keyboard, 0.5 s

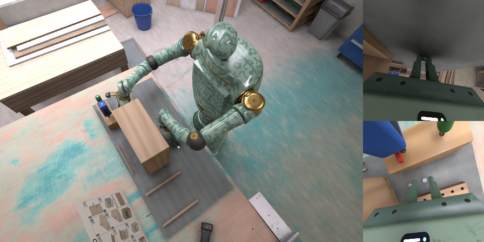R -346 1103 630, -31 94 -15, -44 0 90, 27. L 20 1155 409, 39 70 -60, 83 1 56, 12. Base. Camera 1183, 3 89 45, 100 -4 0

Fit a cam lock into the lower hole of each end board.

R> f34 l1 L> r2 z15
